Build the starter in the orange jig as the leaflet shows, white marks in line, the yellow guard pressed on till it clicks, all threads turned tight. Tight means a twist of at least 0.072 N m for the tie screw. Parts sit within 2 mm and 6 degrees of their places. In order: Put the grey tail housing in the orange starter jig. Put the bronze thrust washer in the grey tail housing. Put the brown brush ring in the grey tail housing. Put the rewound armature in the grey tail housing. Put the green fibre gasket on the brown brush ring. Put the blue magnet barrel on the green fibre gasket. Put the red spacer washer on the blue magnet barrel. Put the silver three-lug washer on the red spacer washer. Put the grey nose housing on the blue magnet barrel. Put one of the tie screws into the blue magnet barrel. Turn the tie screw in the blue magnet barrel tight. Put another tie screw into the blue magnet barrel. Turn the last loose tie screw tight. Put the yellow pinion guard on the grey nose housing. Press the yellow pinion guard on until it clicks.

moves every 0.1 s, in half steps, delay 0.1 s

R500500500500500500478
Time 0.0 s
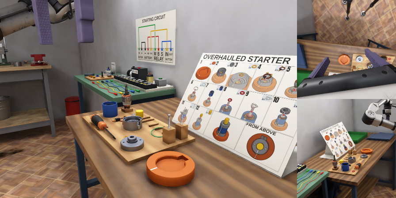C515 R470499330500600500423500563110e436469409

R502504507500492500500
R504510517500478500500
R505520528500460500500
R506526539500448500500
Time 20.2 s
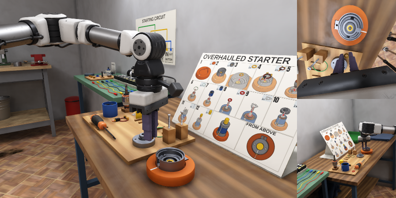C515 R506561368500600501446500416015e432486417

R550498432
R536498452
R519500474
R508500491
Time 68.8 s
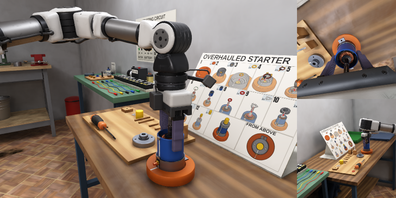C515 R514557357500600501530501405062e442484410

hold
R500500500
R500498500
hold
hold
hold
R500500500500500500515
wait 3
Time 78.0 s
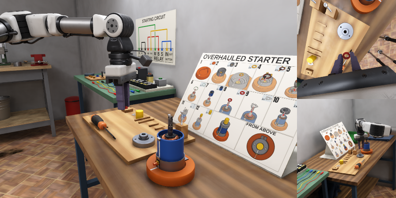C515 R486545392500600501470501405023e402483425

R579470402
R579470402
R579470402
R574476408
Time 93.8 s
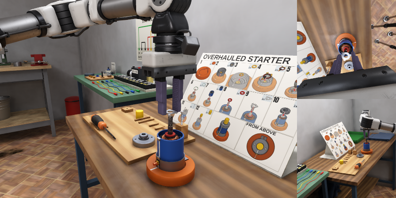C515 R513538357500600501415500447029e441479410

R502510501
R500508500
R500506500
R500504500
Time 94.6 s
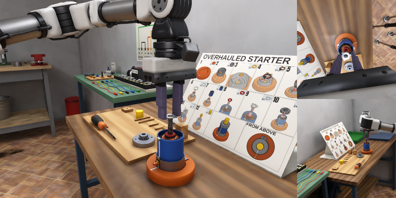C515 R513541357500600501415500447029e441481410

R500512500
R500514500
R500514500
R500512500
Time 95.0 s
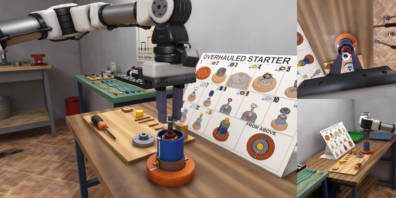C515 R513543357500600501415500447029e441482411

R500512500
R500512500
R500512500
R500512500
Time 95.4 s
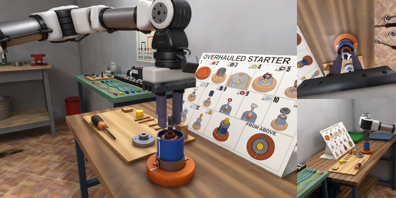C515 R513546357500600501415500447029e441483411

R500512500
R500512500
R500512500
R500512500
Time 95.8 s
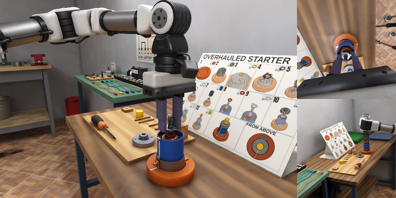C515 R513548357500600501415500447029e441484411

R500512500
R500508500
R500506500
hold
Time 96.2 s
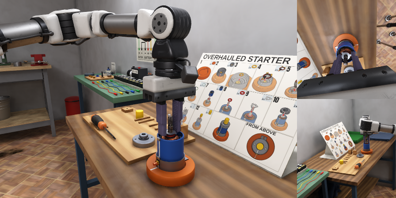C515 R513550357500600501415500447029e442485411

hold
hold
hold
R500500500500500500510
R500500500500500500508
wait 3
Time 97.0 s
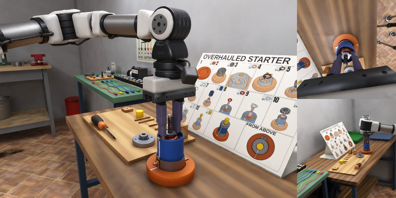C515 R513550357500600501415500447039e442485411

hold
hold
hold
R500476500
R499454504500500500540e494488500
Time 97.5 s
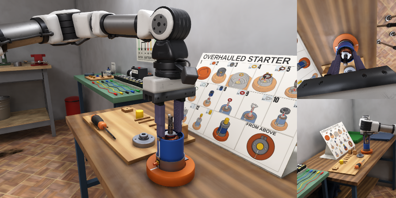C515 R513547357500600501415500447037e441484411

R489442522500498500540e475482510
R475454547499498502540e455484522
R460486577500498500540
R450522594500496500540
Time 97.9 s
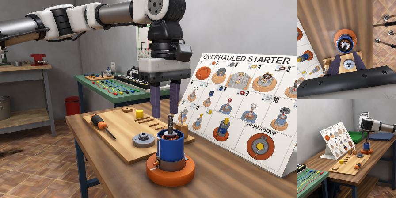C515 R509540366500600500416500446054e433482415

R445546603500496500532
R448554600500496500500
R459564581
R472572557500498500500
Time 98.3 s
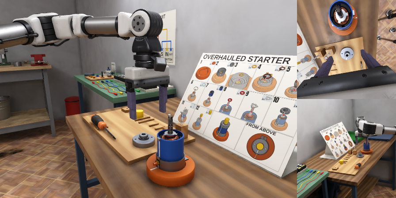C515 R498553386500600500417500444086e417487423

R483568533
R490552518500498500500
R496528505
R500510500
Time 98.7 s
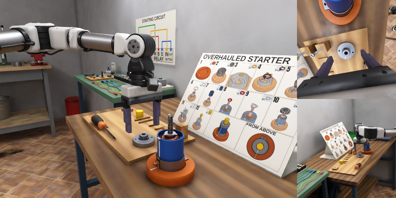C515 R496562390500600500418500443086e414493424

hold
hold
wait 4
R500522503
R502542504500502500500
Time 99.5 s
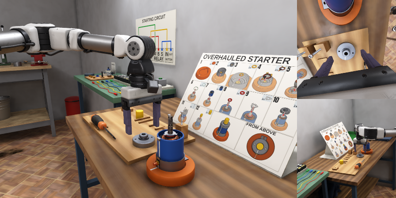C515 R497563390500600500418500443086e414493424

R502548504
R502536501
R500520500
hold
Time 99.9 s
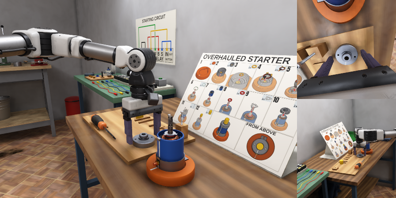C515 R497571390500600500417500444086e414497425

hold
R500500500500500500473
hold
hold
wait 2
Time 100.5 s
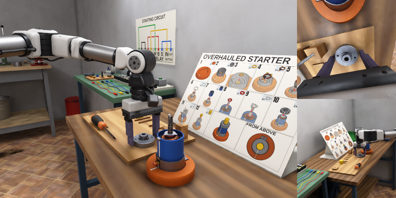C515 R497571390500600500417500444068e414497425

hold
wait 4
R500476500500498500500
R501452496500494500500
R507436485500476500500
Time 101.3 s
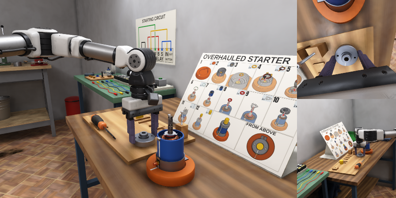C515 R497565390500600500419500441068e414495424

R514436472500456500500
R519440463500442500500
R521442460500436500500
R521444460498434499500
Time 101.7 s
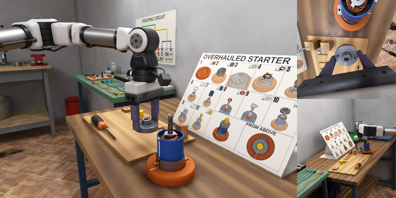C515 R501553382500600500449500414068e419487422

R521444460498432499500
R520446459498432499500
R520446459500432500500
R522446459500432500500e532464478
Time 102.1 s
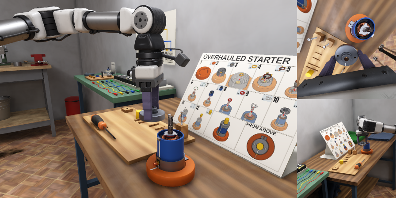C515 R504543375501600500488500401068e424479418

R521448460499432502500
R521462460497432500500
R521478460500432500500
R521490460500432500500e536502483
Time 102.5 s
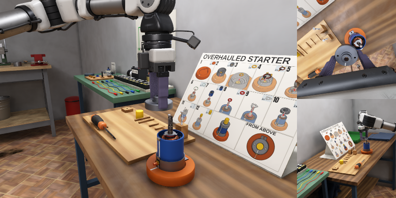C515 R509535367501600500535500406068e431473413

R520496459498434499500e536514486
R519500463498440499500e530508486
R517500467500446500500
R514502475500458500500
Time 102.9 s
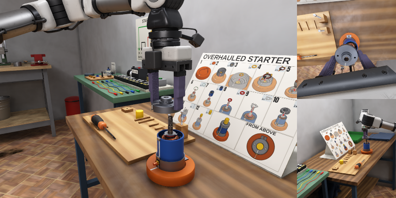C515 R512535360501600500570500429068e437474410

R510504482500470500500
R504504493
hold
R500500500498500499500
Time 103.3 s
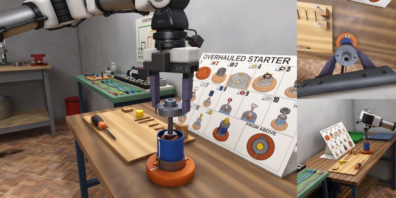C515 R514536357501600501579500439068e439473409

hold
hold
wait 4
R498500499502500501500
R498504499
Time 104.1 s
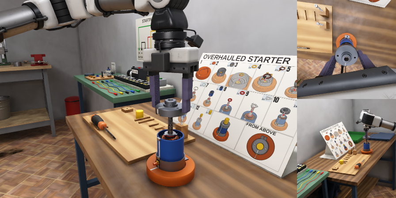C515 R514536357501600500579499439068e439473409

R500506497
R500508500
R500508500
hold
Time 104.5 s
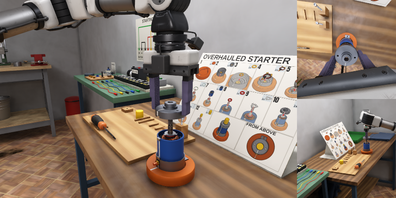C515 R514537357501600501579500439068e439473409

R500502500
R500502500
R500506500
R500508500
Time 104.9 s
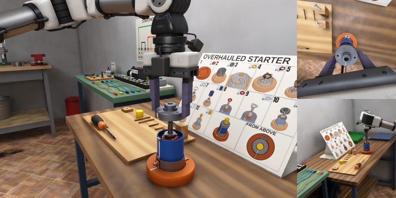C515 R514538357501600501579500439068e439474409

R500510500
R500510500
R500512500
R500512500
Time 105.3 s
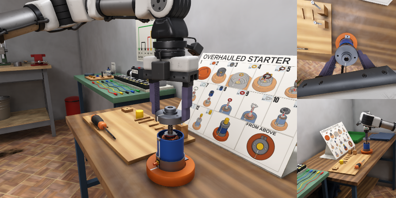C515 R514540357501600501579500439068e440475409

R500512500
R500510500
R500510500
R500512500
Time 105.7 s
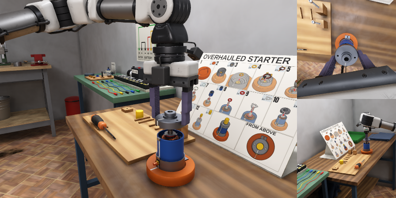C515 R514543357501600501579500439068e440476409

R500512500
R500512500
R500512500
R500512500
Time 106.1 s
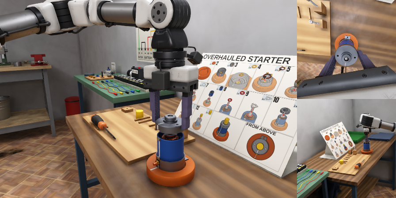C515 R514546357501600501579500439068e440477409

R500510500
hold
R500502500
R500502500
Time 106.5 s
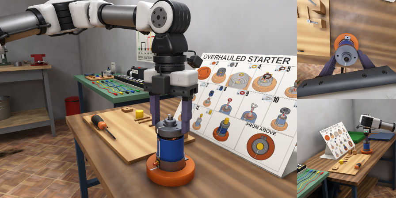C515 R514547357501600501579500439068e441477409

hold
hold
R500500500
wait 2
R500502500
R500504500500502500500
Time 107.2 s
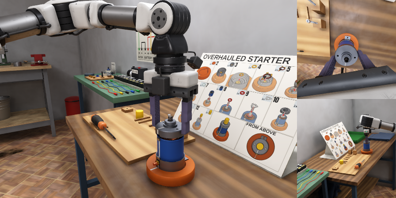C515 R514548357501600501579500439068e441478409

R500506500
R500506500
R500504500
R500504500
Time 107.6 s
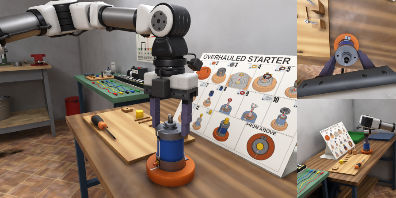C515 R514549357501600501579500438068e441478410

hold
R500502500
R500502500
R500504500
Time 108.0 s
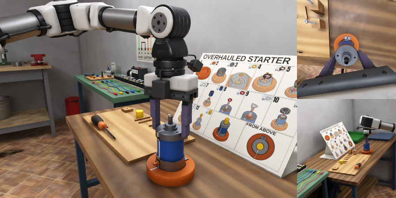C515 R514550357501600501579500438068e441479410

R500504500
hold
R500500500
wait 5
R500500500500500500515
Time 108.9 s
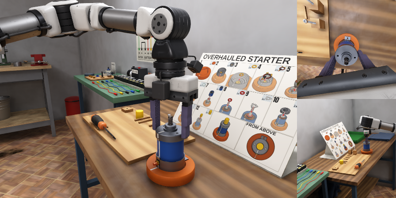C515 R514550357501600501579500438068e441479410

hold
hold
hold
hold
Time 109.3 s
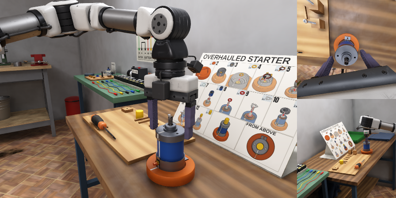C515 R514550357501600501579500438083e441479410

hold
R500478500
R499454502500502500460
R501434511501512498460
R503432524500526500460
R504454541502544501500
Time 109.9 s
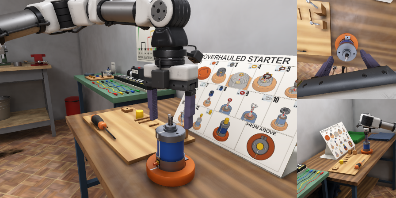C515 R514540359501600501575500434083e439474410

R505482552502558501460
R506500561500566500460
R506502561500568500500
R506510561500566500500
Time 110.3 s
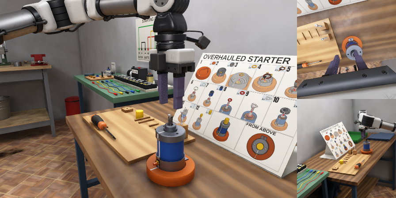C515 R515537369501600500544500410034e435478413

R507520559502566501500
R507530559500566500500
R507532559500566500500
R506532555500560500500
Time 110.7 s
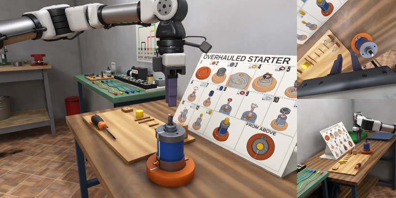C515 R516541381500600500499500400026e432484416

R505528546501554498500
R503522537501542498500
R503516527500530500500
R502508513500516500500
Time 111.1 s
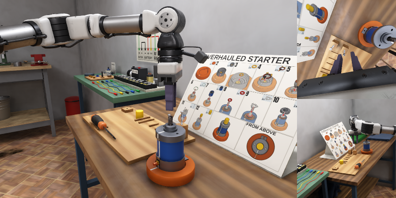C515 R517546390501600500466500406026e431488418

R502502504
R500500500
hold
hold
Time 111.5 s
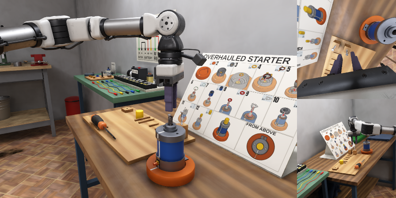C515 R517547391501600500461500408026e431488418

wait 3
R501512498
R501522498502500501500
R501526498
R501520498
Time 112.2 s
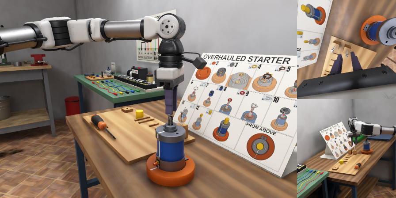C515 R517550391500600500461500408026e431490418

R500512500
hold
hold
R500500500500500500474
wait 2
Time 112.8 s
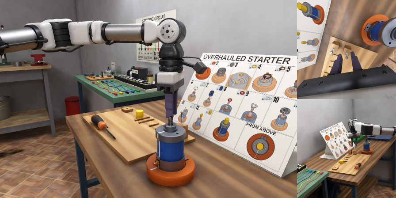C515 R517552391500600500461500408026e431490418

hold
hold
hold
hold
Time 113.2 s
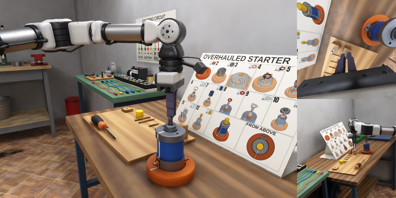C515 R518552391500600500461500408008e431490418

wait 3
R500482500
R500464500
R500452500
R498452499
R500456500
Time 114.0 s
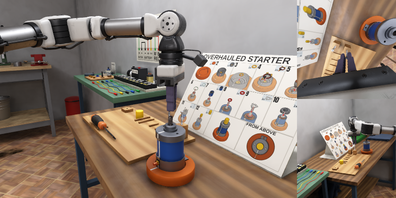C515 R517545391500600500461500408008e431486417

R499464502
R500480500
R500492500
hold
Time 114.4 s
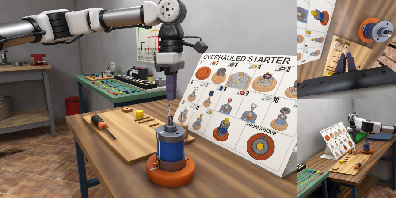C515 R517539391500600500461500408008e431484417

hold
R500500500
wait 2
R500484484500508500500
R500468466500516500500
R501452440500526500500
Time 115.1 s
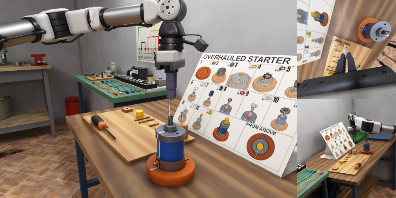C515 R517536388500600500457500410008e432482416

R501446425500532500500
R502436409500538500500
R501432403500542500500
R501436398499546502500
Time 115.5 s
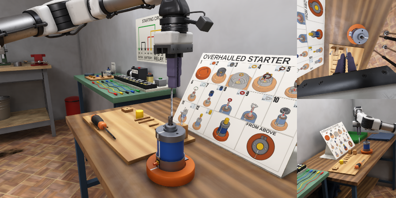C515 R518522368500600500433501426008e438477411

R501450398499546502500
R503484410500540500500
R503520429498530499500
R501542459498518499500
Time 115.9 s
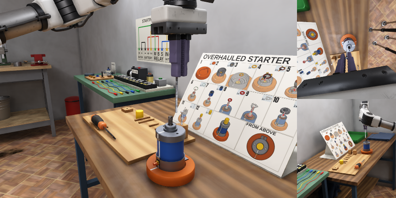C515 R518520351500600500416500446008e446475405

R500544484
R500528500
hold
hold
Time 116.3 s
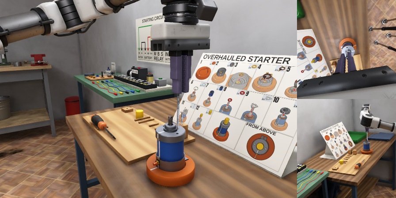C515 R518525351501600500415500447008e447478405

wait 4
R498502499
R498504499
R498508499
R500512500
